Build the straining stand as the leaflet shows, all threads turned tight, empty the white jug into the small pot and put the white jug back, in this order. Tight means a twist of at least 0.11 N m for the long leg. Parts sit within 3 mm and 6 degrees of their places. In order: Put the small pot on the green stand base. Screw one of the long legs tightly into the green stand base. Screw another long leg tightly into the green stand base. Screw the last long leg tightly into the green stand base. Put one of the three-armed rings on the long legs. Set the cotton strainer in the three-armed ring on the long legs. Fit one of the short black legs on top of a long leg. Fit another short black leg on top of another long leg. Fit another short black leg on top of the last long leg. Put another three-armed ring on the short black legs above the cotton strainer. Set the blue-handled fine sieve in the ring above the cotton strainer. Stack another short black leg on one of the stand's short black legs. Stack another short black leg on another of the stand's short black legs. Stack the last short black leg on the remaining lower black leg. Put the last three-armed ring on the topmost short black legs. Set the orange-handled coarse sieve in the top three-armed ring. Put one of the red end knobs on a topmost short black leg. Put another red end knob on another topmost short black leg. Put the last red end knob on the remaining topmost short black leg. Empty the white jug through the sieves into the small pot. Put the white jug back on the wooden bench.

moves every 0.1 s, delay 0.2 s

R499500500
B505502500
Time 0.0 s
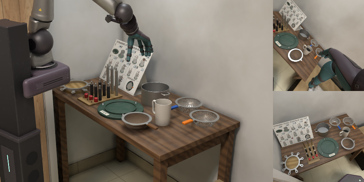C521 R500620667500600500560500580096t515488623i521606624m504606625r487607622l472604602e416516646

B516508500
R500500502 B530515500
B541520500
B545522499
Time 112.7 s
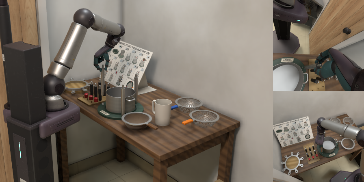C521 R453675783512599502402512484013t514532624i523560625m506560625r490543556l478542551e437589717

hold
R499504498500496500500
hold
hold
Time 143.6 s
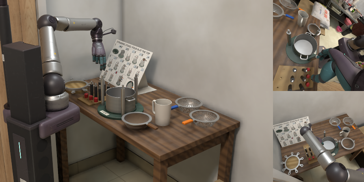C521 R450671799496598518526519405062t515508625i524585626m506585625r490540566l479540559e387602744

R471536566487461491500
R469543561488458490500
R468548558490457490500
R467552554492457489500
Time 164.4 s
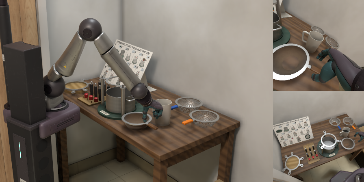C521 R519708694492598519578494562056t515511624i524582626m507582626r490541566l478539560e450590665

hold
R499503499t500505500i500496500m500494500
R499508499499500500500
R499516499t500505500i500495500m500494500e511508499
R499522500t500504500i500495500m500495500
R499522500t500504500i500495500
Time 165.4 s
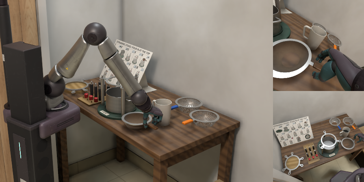C521 R519717694492598518578495562041t515518624i524574626m507573626r490541566l478539560e455594663

Ri500501500
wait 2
Rt500512500i500488500m500488500
hold
Rt500512500i500489500m500488500
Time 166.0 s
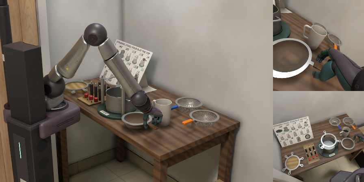C521 R519717694492598518578495562038t515520624i524573625m507573625r490541566l479539560e456595663

Rt500506499i499497499m499497499l500500499
Rt502516494i499493497m499494496r500500498l500500498
Rt503525490i498489495m499490494r500500497l500500497
R499498500t503525490i498488495m500489494r500500497
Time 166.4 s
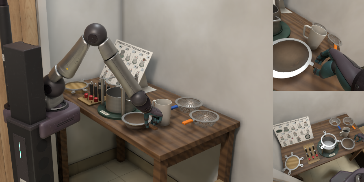C521 R519717694492598518578495562019t515529625i524563626m507562626r490541566l479539560e456595663

R499497499501500501500t503525491i498486496m500487495r500500497l501501497
R499491499502500502500i498486496r500500497
R500484500503500503500r500500497l501501498
R501474501504500503500t502526490r500500497l500500498
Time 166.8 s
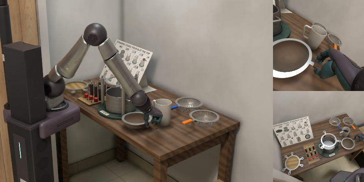C521 R519717694492598518578495562016t515531624i523563625m507563625r490541562l479539556e456595663

R501463503505500503500
R501452505504500503500m498488495r500501497l500500498
R500442509503500503500
R501435514502500502500
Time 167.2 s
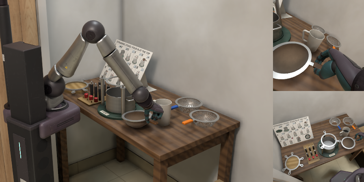C521 R520710695489597522579495562016t515531624i523562625m507562625r490541559l479540553e452592665

R500432520r499501499l500501499
R499433527501500501500
R496436534
R493443541
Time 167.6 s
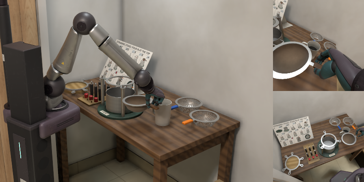C521 R520689699487596525579495562016t514531624i523562626m506562625r490542557l479540552e441584672

R488451548
R483462554
R477474558
R471488559
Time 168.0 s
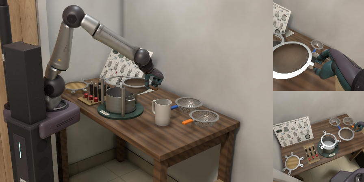C521 R518669712486596525579495561016t514531624i523562625m506562625r490542556l478541551e430578679

R467501557
R465513553
R465521546
R469525538
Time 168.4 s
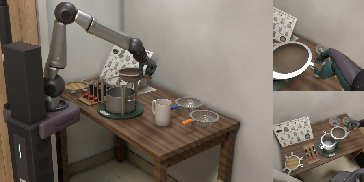C521 R510664732486596525579495561016t514531624i523562626m506562625r490542556l478541551e421576683

R474525528
R481522519
R487517512
R492511506
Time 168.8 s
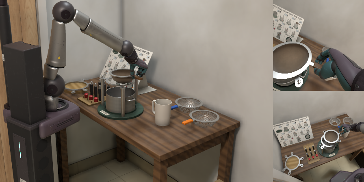C521 R500671746486596525579495562016t514531624i523562625m506562625r490542556l478541551e419576685

hold
hold
hold
hold
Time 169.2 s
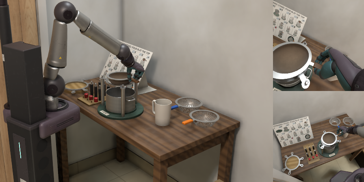C521 R496676749486596525579495561016t514531624i523562626m506562625r490542556l478541551e421576685

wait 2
R500504500502498501500
R501509501504498502500
R501513501
R501515500
R500514499
